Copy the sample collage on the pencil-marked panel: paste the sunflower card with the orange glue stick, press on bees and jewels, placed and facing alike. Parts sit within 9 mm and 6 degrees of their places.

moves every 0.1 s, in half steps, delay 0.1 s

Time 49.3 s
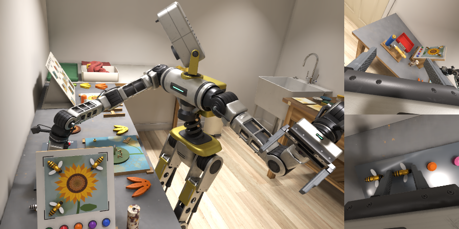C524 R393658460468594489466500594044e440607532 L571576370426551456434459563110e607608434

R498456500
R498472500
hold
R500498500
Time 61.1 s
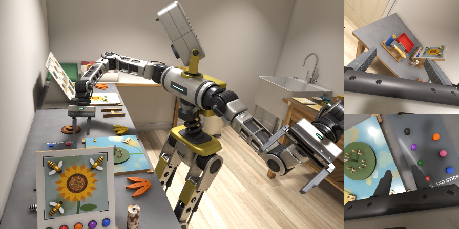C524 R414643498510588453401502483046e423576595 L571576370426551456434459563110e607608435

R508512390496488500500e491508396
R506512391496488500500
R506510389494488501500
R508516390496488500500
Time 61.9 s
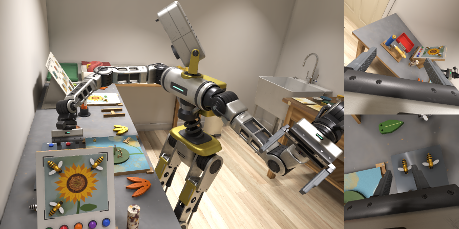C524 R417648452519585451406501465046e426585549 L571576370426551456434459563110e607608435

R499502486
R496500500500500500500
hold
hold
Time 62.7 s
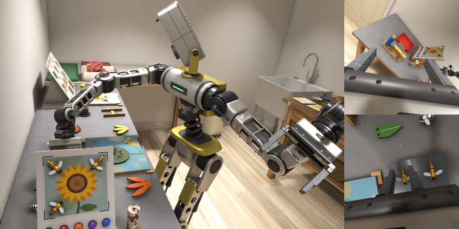C524 R418655447518585450406500466030e430590541 L571576370426551456434459563110e607608435

R502522496
hold
hold
R500498500500500500470
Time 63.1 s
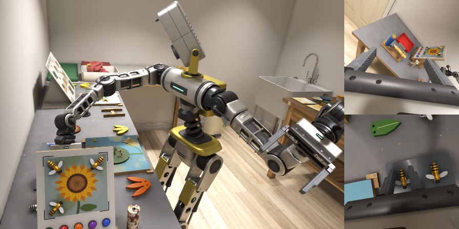C524 R418659446518585450406500466030e431594539 L571576370426551456434459563110e607608435

hold
R500500500
hold
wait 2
R498466502
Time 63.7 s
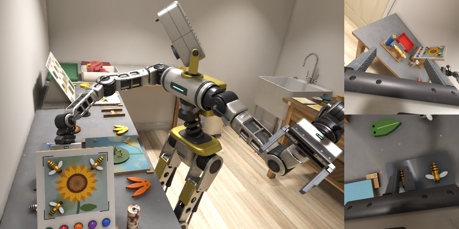C524 R418659446518585450406500466011e431594539 L571576370426551456434459563110e607608435

R493432507498502498500
R471424525492506497500
R449442548487510495500
R431460566485516494500
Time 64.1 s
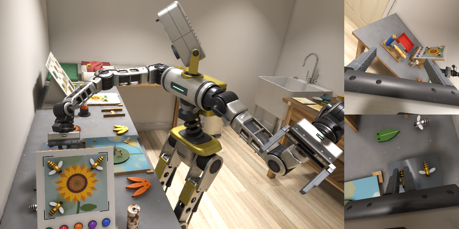C524 R414647449517583446405500469011e428588544 L571576370426551456434459563110e607608435

R426476576483518494500e472496596
R428488582483518494500
R429490584483520496500
R431492586485522496500
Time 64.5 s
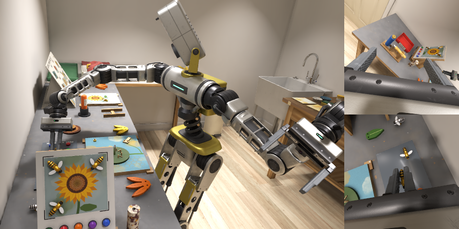C524 R399642466513575435402501482011e422587564 L571576370426551456434459563110e607608435

R435488589485522496500
R438488593488522497500
R440490595488524499500
R444488597488526499500
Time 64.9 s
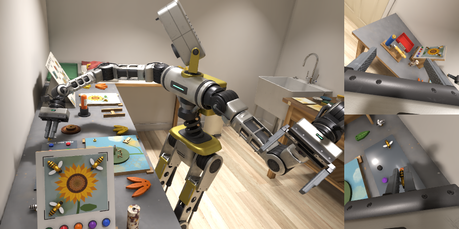C524 R384639486502567426400502499011e421589584 L571576370426551456434459563110e607608435

R450490600490526499500
R455488601492528499500
R457488603492528499500
R461486605492528501500
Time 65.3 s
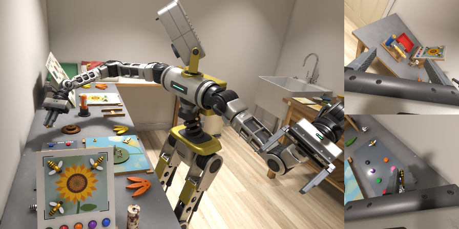C524 R374637508487562422402503519011e426589603 L571576370426551456434459563110e607608435

R465486606494530501500
R469486608496532500500
R474486611496532500500
R480486613496532500500
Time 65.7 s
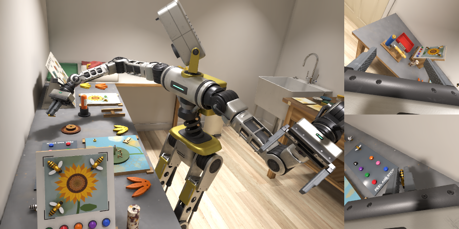C524 R367633531469558425409504541011e434586619 L571576370426551456434459563110e607608435

R482486613498532500500
R486486612500534500500
R490488614500534500500e558486550
R494488615500534498500e557490548
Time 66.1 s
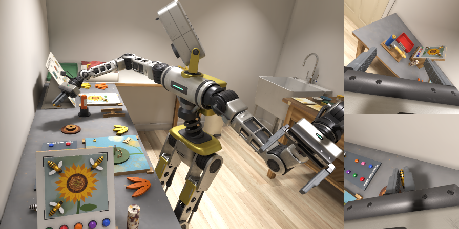C524 R363630556451557434422504562011e445582632 L571576370426551456434459563110e607608435

R496488617502536498500e559490542
R498488617502536498500e558486538
R500492617504536496500e556482530
R503494618504538496500e551480525
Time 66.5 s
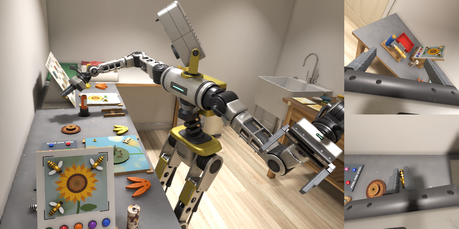C524 R363628581436558450441505581011e458579641 L571576370426551456434459563110e607608435

R505496618505538493500e549482521
R506496616503536494500
R508500616503536492500
R508502616505538489500
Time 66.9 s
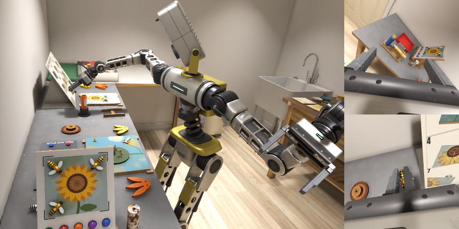C524 R364627607428562471466504594011e469575646 L571576370426551456434459563110e607608435

R508506614505538489500
R506508612503536490500e515496504
R506512610503536488500
R504516608502536486500
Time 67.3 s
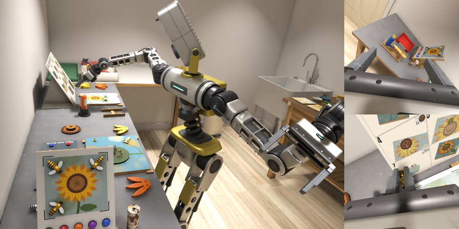C524 R366628631428569492493504600011e474572647 L571576370426551456434459563110e607608435

R503522606502536484500
R499528603500534484500
R497534599500534484500
R496544593498534484500
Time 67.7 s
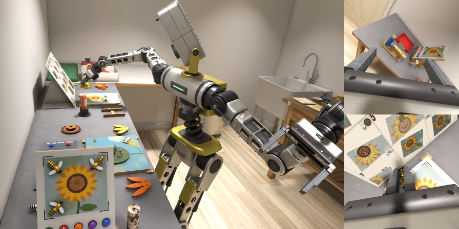C524 R366633654437577511520502598011e471572646 L571576370426551456434459563110e607608435

R495554583498534482500
R494564559498526484500
R494572535497518488500
R498566516499510494500
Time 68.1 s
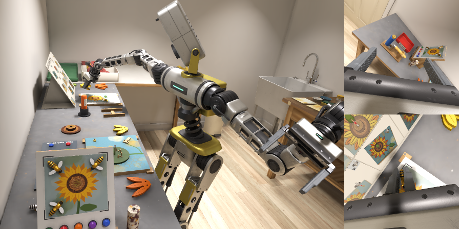C524 R365646669450584522540500591011e460576642 L571576370426551456434459563110e607608435

R498552504
R500530500500502500500
hold
hold
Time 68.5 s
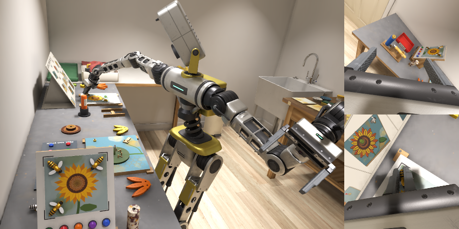C524 R364655671452585523544500590011e454580639 L571576370426551456434459563110e607608435

hold
R502504500
R500508498
R500508498
R500504500500500500511
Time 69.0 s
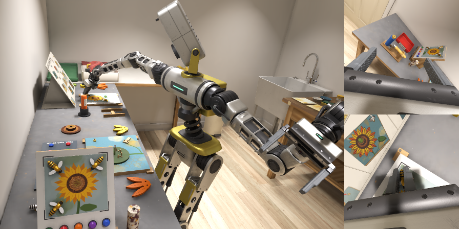C524 R365656671452585523544500590011e454580639 L571576370426551456434459563110e607608435

hold
hold
hold
R500496500
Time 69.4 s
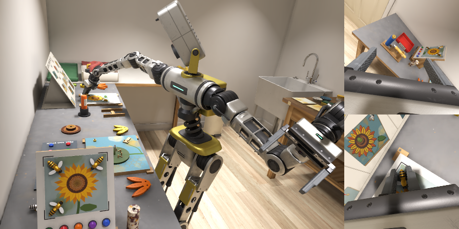C524 R365656671452585523544500590022e454580638 L571576370426551456434459563110e607608435

R500482500
R500470500
R504476498
R506490495
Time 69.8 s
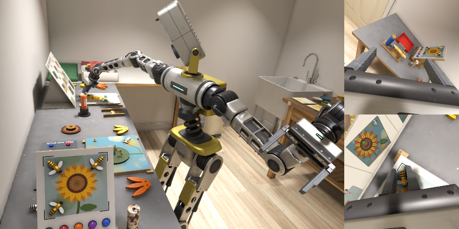C524 R365652671452585523544500590022e455579639 L571576370426551456434459563110e607608435

hold
hold
hold
R500500500500500500478
hold
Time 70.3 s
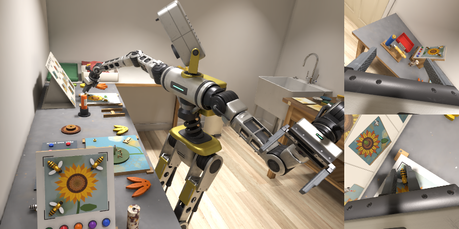C524 R365652670452585523544500590022e456578640 L571576370426551456434459563110e607608435

hold
hold
R500508500
R500520500
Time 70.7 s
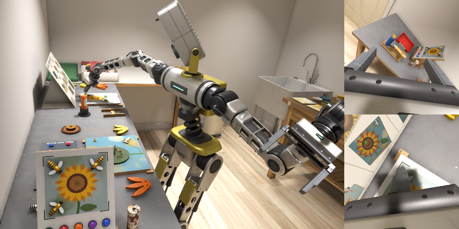C524 R365652670452585523544500590000e456578640 L571576370426551456434459563110e607608435

R500524500
hold
R500514500
hold
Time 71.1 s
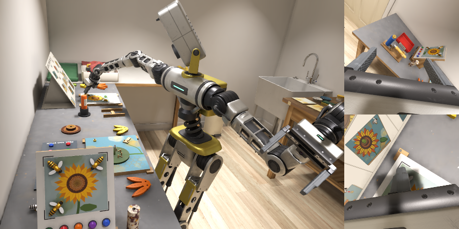C524 R365653670451584523544501590000e455579640 L571577370426551456434459563110e607608435

hold
R500492500
R500468500e517498510
R498448500
R502448500
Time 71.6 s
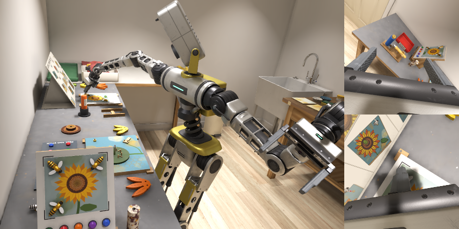C524 R365651670452585523544500590000e457578640 L570576370426551456434459563110e607608435

R500470500
hold
R498500500
hold
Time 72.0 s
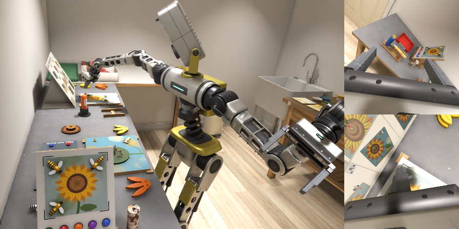C524 R365644670452585523544500590000e459577642 L571576370426551456434459563110e607608435

R498496496500498502540
R485484475493496509540
R471470451486492516540
R459456434480490522521
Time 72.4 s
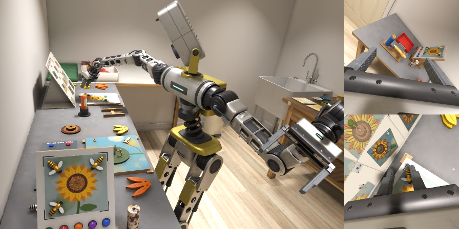C524 R363642667448584519542505591046e460577642 L571576370426551456434459563110e607608435

R454446425479488526500
R455440422477488529500
R459434422477488529500
R464430423477486529500
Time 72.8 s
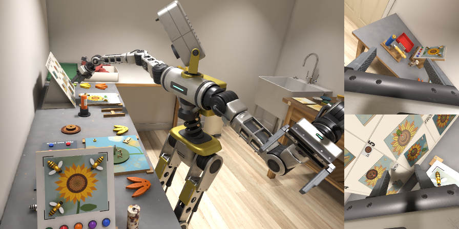C524 R354630651432573501531527591057e461577643 L571576370426551456434459563110e607608435

R468428423477486529500e509510505
R473432418479486528500e509514505
R478438412481484528500
R486444409481482528500
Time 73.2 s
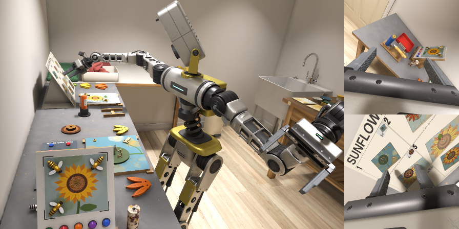C524 R347615633419556483513546588057e463578644 L571576370426551456434459563110e607608435

R492446406479482528500
R500446405479484528500
R506446407479486528500
R512444408477488529500
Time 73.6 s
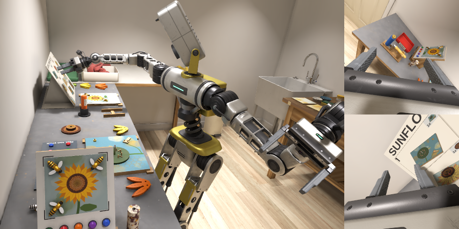C524 R346603613413534465492560580057e465580644 L571576370426551456434459563110e607608435

R519444412475488527500
R527444415473490525500
R534442420470492523500
R542444427468494522500
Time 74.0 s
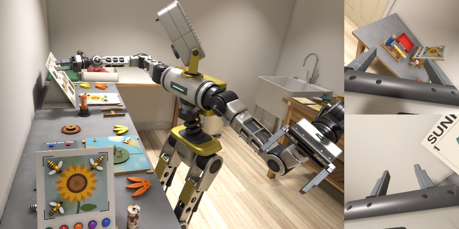C524 R350591594411509455473570566057e466583645 L571576370426551456434459563110e607608435

R547448433468496520500
R551456434469500515500e504480504
R555468434471502511500
R554492424
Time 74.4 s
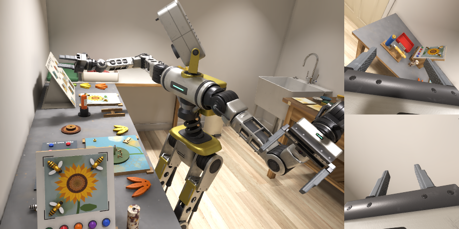C524 R361580580412487454463580548057e468583646 L571576370426551456434459563110e607608435

R549518412500500498500
R542538405512498495500
R538546403517498494500
R534550402523496493500
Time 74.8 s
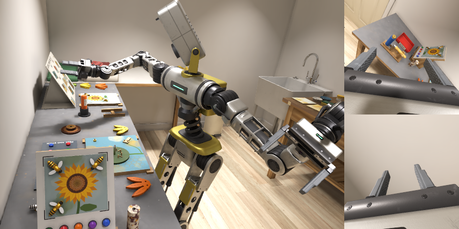C524 R371585561412488454464580548057e463578644 L571576370426551456434459563110e607608435

R532554402527496493500
R532556404527496493500
R532556404527494491500
R530556404529494491500
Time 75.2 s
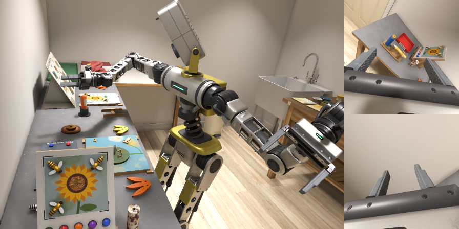C524 R378597540413502451466571562057e449580636 L571576370426551456434459563110e607608435

R530554402529494493500
R530554402529494493500
R530554404529496493500
R530552404529496493500
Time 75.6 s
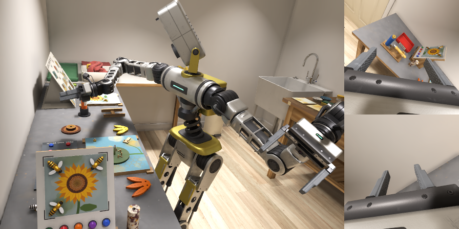C524 R385609519416518449467558575057e435587620 L571576370426551456434459563110e607608435

R530552404527494493500e451516397
R530552404527494493500e460516390
R528552404528496495500e469518385
R528552402527496493500e479514382
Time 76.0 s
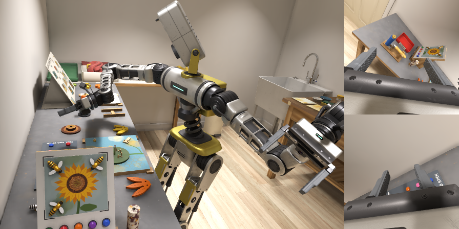C524 R391620498419533452467542584057e424592598 L571576370426551456434459563110e607608435

R528552404527496493500
R530552404527496493500
R528552404525496491500
R526552405525496491500
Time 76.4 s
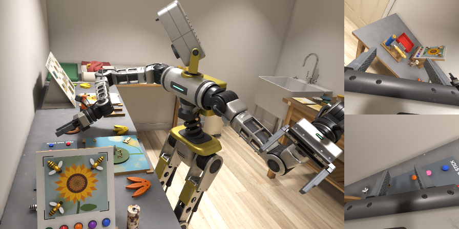C524 R397632477422546458466526591057e422595572 L571576370426551456434459563110e607608435

R526554405527496491500
R524556405527496493500
R518554408525496493500
R515548418521496494500
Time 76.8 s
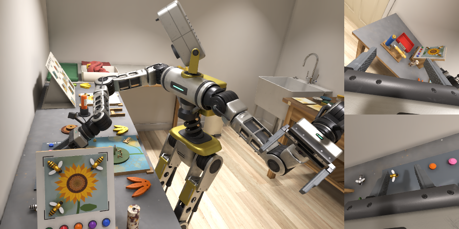C524 R402643456426558467465509593057e428598547 L571576370426551456434459563110e607608435

R511540432517496494500
R506522461510498497500
hold
R498500500
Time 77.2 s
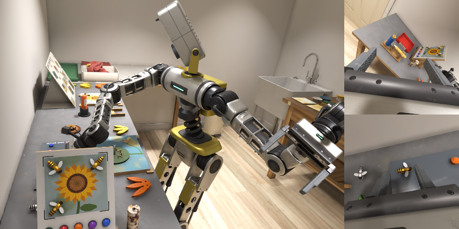C524 R404650445428564473464499593057e439600530 L571576370426551456434459563110e607608435

hold
R498504498
R485520496500502498500
R473536495500504498500
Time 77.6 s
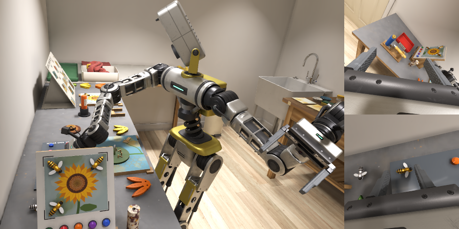C524 R404651444428564472464500593057e439600530 L571576370426551456434459563110e607608435

R473540495
R483532496
R492518499
R498506498
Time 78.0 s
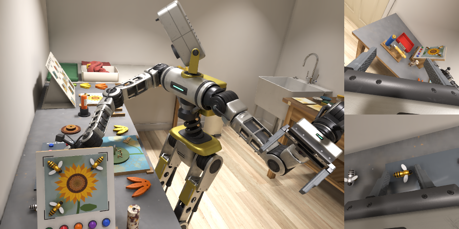C524 R399658444428565474466500594057e443603527 L571576370426551456434459563110e607608435

hold
R500500500500500500460
R500500502500500500460
R500500500500500500460
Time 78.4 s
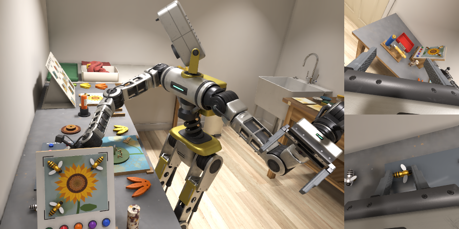C524 R399659443428564474466500594044e444604527 L571576370426551456434459563110e607608435

R500500500500500500490
R500500500500500500490
R500500500500500500490
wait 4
R498470502
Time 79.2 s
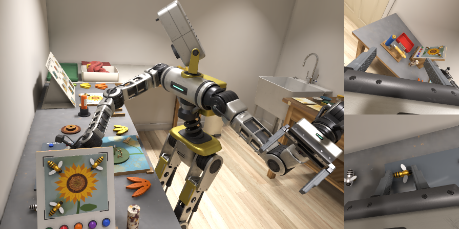C524 R399659443428564474466500594044e444604527 L571576370426551456434459563110e607608435

R495442511500502500500
R488428534500504500500e455458535
R482434554502506500500
R479444563502508500500
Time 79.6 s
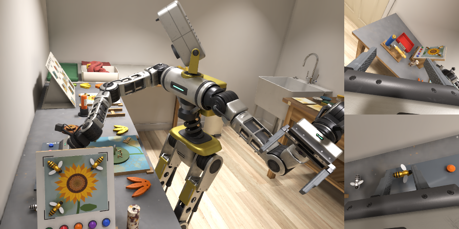C524 R397647448428564475467500594044e438599531 L571576370426551456434459563110e607608435

R482460556500508500500
R489480533
R495494511
hold
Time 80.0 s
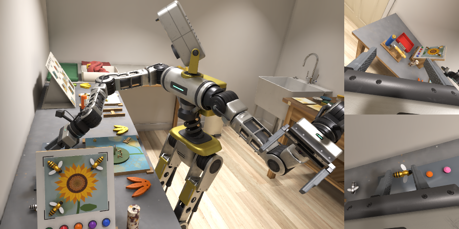C524 R394640457427564478471500596044e431594541 L571576370426551456434459563110e607608435

hold
B500500499
B499500491
B497500477
R498500502 L498500500 B495500460
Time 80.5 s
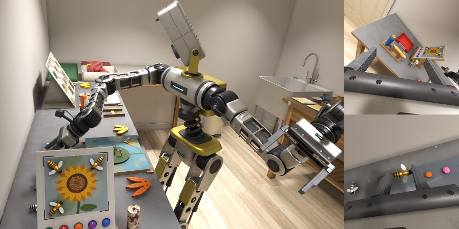C524 R394640459427564479472500596044e431594542 L569576370426551457435459563110e606608434

R499500504 B494500447
L496500501 B493500437
B492501432
R501500502 B491501432
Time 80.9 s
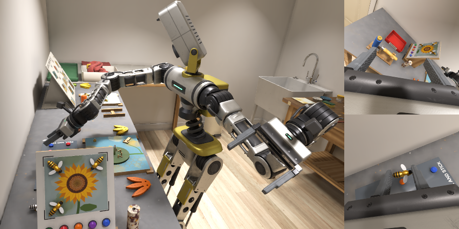C524 R385640483424564490487500599044e434594560 L545576369420551468445459572110e592608427

B492501436
R500500500 B493500445
B495500457
R501500497 L502500499 B497500472
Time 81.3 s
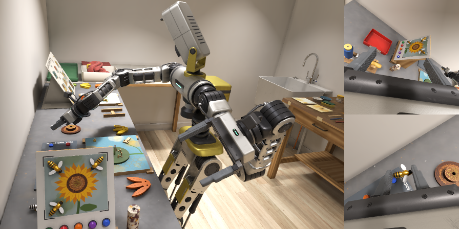C524 R380640515424564504506500600044e443594581 L515576372416551484459459582110e572608420

B499500488
R500500496 L504500498
hold
hold
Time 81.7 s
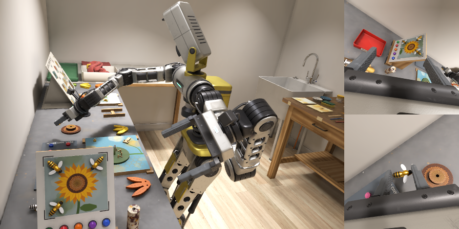C524 R380640524424564508511500599044e446594586 L508576374415551488464459584110e567608419

hold
R501496534500502496500
R500492571499504489500
R493486595498504488500
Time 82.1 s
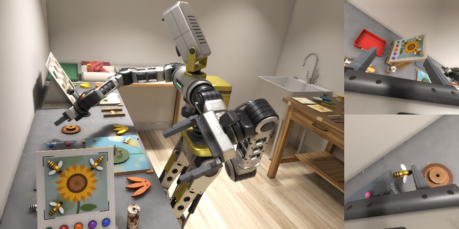C524 R380640526425565509511500599044e445594588 L508576374415551488464459584110e567608419

R487484604500504488500
R480480605500504491500
R474478606498504492500
R470478606
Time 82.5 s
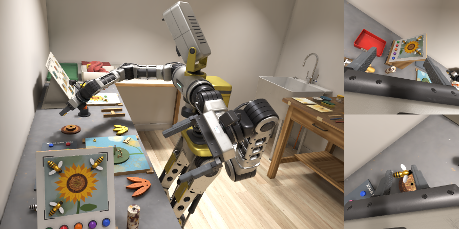C524 R377636547431571510514500599044e446591607 L508576374415551488464459584110e567608419

R469480604499504498500
R471484605498504501500
R474486606499504503500e528486567
R478490608499504503500
